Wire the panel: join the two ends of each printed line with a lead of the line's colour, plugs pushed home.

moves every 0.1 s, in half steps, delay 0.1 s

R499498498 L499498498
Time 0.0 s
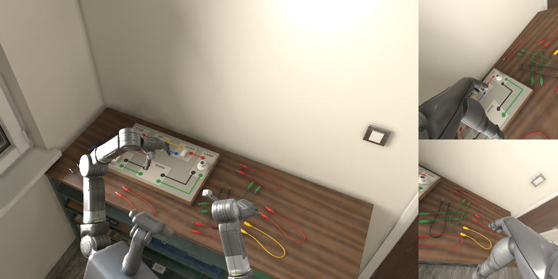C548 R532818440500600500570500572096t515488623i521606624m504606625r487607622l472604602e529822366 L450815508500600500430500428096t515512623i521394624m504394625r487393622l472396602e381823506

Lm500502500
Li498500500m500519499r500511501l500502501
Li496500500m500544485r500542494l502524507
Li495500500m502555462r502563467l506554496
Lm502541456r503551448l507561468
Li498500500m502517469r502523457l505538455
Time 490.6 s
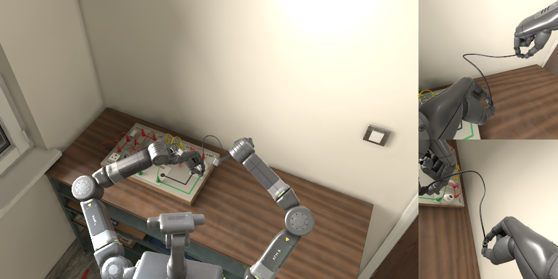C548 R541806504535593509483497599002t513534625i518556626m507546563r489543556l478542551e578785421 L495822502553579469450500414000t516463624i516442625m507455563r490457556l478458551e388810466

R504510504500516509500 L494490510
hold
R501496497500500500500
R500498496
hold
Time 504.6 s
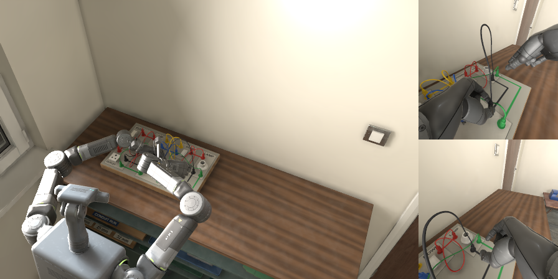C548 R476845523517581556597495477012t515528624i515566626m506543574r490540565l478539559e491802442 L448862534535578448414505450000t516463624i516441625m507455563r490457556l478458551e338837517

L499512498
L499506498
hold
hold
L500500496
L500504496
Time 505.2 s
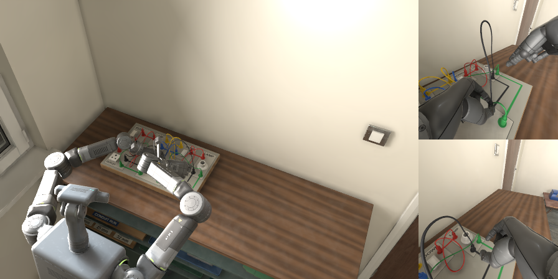C548 R476845523517581556597495477012t515528624i515566626m506543574r490540565l478539559e491802442 L448864534536578448414506450000t516463624i516441625m507455563r490457556l478458551e338838516

L501506497
L499506498
L499504498
L499504498
L501504497
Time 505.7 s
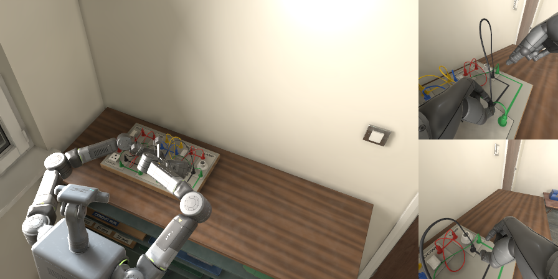C548 R476845523517581556597495477012t515528624i515566626m506543574r490540565l478539559e491802442 L448866534536578448414506450000t516463624i516441625m507455563r490457556l478458551e338839516

L501502497
hold
hold
L502512499500514500500
L502522499500526500500
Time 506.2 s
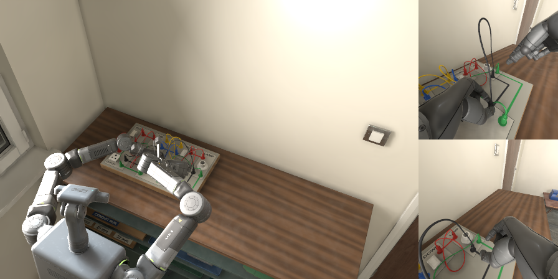C548 R476845523517581556597495477012t515528624i515566626m506543574r490540565l478539559e491802442 L448866534535578448414506450000t516463624i516442625m507455563r490457556l478458551e339840516

L501526497500510500500
L496522497501484502500
L493520495501462502500e453484501
L494516492501458502500e453472499
L494518492498458501500e459468498
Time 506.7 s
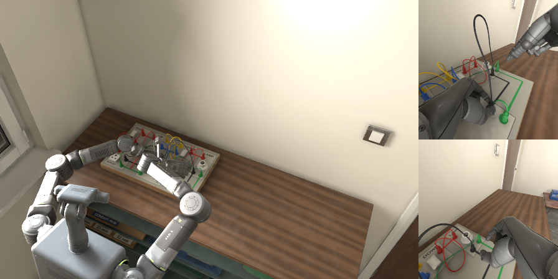C548 R476845523517581556597495477012t515528624i515566626m506543574r490540565l478539559e491802442 L448869534539578451417507445000t517463624i516442625m507455563r490457556l478458551e335839516

L496518493498464501500
L496518493499476503500
L497518495499488503500
hold
hold
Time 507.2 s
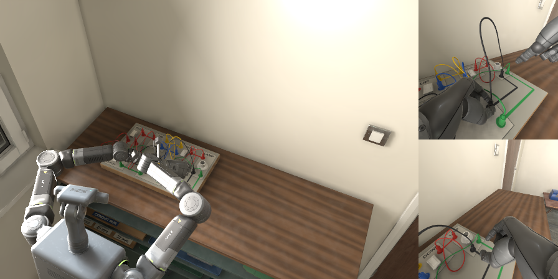C548 R476845523517581556597495477012t515528624i515566626m506543574r490540565l478539559e491802442 L448869534549577460430507429000t517463624i516441625m507455563r490457556l478458551e331834516

hold
hold
hold
hold
L500508496501500502500
L500500496500500500500
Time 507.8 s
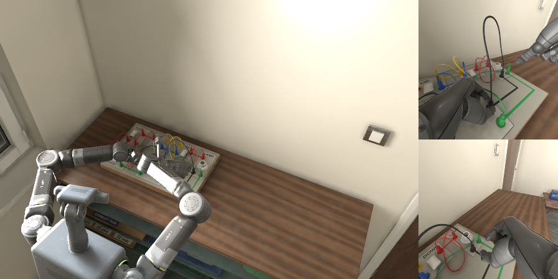C548 R476845523517581556597495477012t515528624i515566626m506543574r490540565l478539559e491802442 L448869534549577460430508429000t517462623i516441625m507455563r490457556l478458551e331834516

L501498497t500482493i503519493m500500502r500501502l500501501
Lt499496498i501506498m500500504r500502506l501502505
Lt499506500i500497500m500502508r500501506l500501506
Lt499507501i500496500m499501509r500501504l501502507
Lt499507501i499496500r500500502
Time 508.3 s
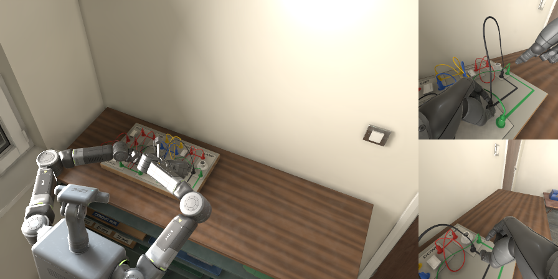C548 R476845523517581556597495477012t515528624i515566626m506543574r490540565l478539559e491802442 L448869533549577459430507429004t515467624i516438625m507457571r490458562l478460557e330834516

R500494496t500498500i500502500 L499494498t499505501i499495501m500500502r500500502
R496482487t500493500i500507500 L489480505t500508500i499492500m500500502r500500502
R493466477 L479462515t500509500i500491500r500500502
R490448462e500470482 L462440528
R487434453e497448468 L453426535r500500502
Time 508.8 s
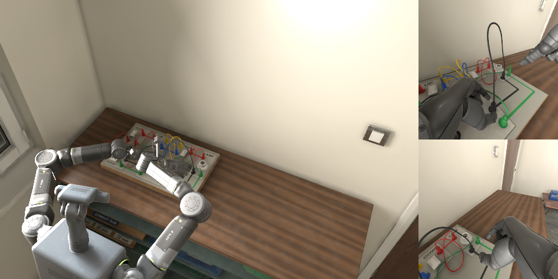C548 R475840520517581556597495477022t515521624i515572626m506543574r490540565l478539559e492799440 L444864536549577459430507429021t515478624i515428625m506457574r490459564l479461559e328833516

R485422447e487424455 L446412540r500501501
R485420447e476412447 L443406542r500501501
R490444462e478436462 L444404544
R495470478t500503500i500496500e485464479 L446404540t500496500i499502500
R499476471t500505500i500494500e492470475 L462408523t500495500i499504500
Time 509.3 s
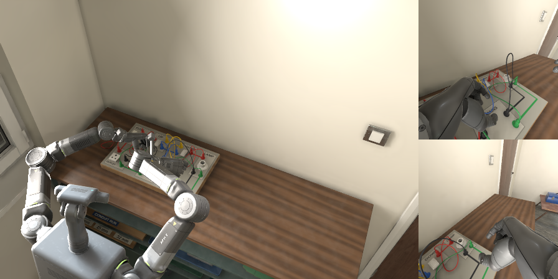C548 R471825510517581556597495477022t515521624i515572626m506543574r490540565l478539559e488784430 L431842547549577460430508429022t515479624i515427625m506457575r490460566l479461559e322826514

R499462449t500505500i500494500e497462454 L476410501t500495500i500505500
R495456420t500504500e510462439 L474410475t500496500i500505500
R494470404t500503500i500495499e520476441 L461414457t500498500i500503500
R494482404t500510498i501488497m500500498r500500498l500500498e524486445 L446430446t501489497i501511497m500500498r500500499l500499499
R494492411t500501499i500498499m500500501r500500501l501500500e521490449 L439452441t500498499i500503499m500499500r500500501l500499500
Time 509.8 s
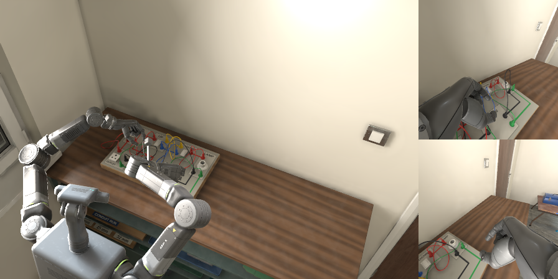C548 R470818493517581557597495477009t515529624i516562625m506543573r490540565l478539559e491776417 L422822542549577460430508429011t515471624i515434625m506457574r490460566l479461559e317818511

R495496424t500499500i499504500m500500501 L437472442t501490497i502511497m500500498r500500499l500499499
R495496437i499507501l500500501 L441482445t499504502i499496502m500500501r500500501l500500501
R500498460 L448488450t500498500i500502500m500499500r500500499l501500500
L456494457t500506502i499494502m500500501r500500501l500501501e454502476
L473496473t500504501m500500501
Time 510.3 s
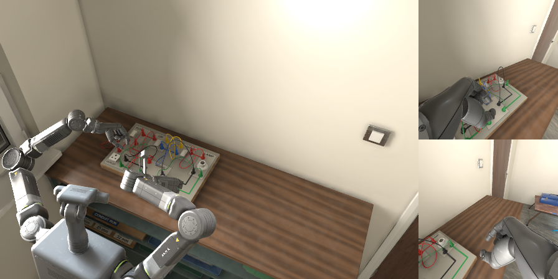C548 R469818481517581556597495477011t515528624i515566625m506543574r490540566l478539560e494775409 L409818530549577460430508429006t515468624i516438625m506456573r490460566l479461559e303818505

L489498487
hold
hold
hold
hold
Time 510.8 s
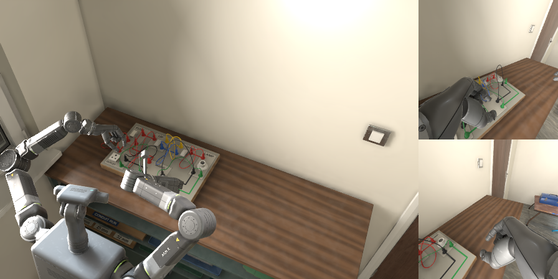C548 R469818481517581556597495477011t515528624i515566625m506543574r490540566l478539560e494775409 L407818529549577459430507429012t515472625i515435626m506457574r490460566l478461560e301818504

hold
hold
hold
hold
hold
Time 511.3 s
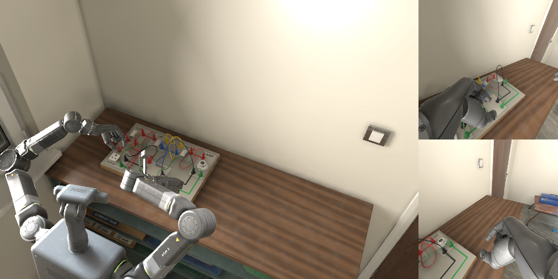C548 R469818481517581556597495477011t515528624i515566625m506543574r490540566l478539560e494775409 L407818529549577459430507429012t515472625i515435626m506457574r490460566l478461560e301818504

hold
hold
hold
hold
hold
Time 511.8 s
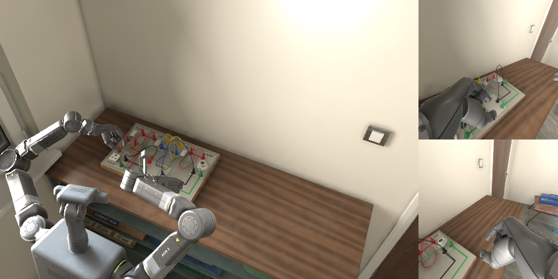C548 R469818481517581556597495477011t515528624i515566625m506543574r490540566l478539560e494775409 L407818529549577459430507429012t515472625i515435626m506457574r490460566l478461560e301818504

done
